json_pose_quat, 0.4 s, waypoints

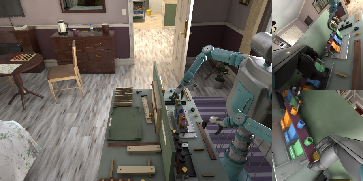R 471 -275 129, 0 0 -100, 87 49 0, 61, tips 15 9 125, 21 84 125, 4 84 125. L 360 171 214, 16 -14 -98, -75 63 -21, 58, tips 15 -10 124, 22 -83 126, 4 -83 125. Base. Camera 808 1016 1050, 1 -84 -54, -100 0 -2
{"right": {"position": [0.471, -0.275, 0.129], "rotation": [0.000, 0.506, 0.863, 0.000], "gripper": 0.061, "thumb": [0.015, 0.009, 0.125], "index": [0.021, 0.084, 0.125], "middle": [0.004, 0.084, 0.125]}, "left": {"position": [0.360, 0.171, 0.214], "rotation": [0.042, -0.419, 0.902, -0.099], "gripper": 0.058, "thumb": [0.015, -0.010, 0.124], "index": [0.022, -0.083, 0.126], "middle": [0.004, -0.083, 0.125]}, "base": [0.000, 0.000, 0.000]}

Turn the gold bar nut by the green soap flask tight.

{"right": {"gripper": 0.048, "thumb": [0.015, 0.015, 0.125], "index": [0.021, 0.076, 0.125], "middle": [0.004, 0.076, 0.125]}, "left": {"gripper": 0.059, "index": [0.022, -0.084, 0.126]}}
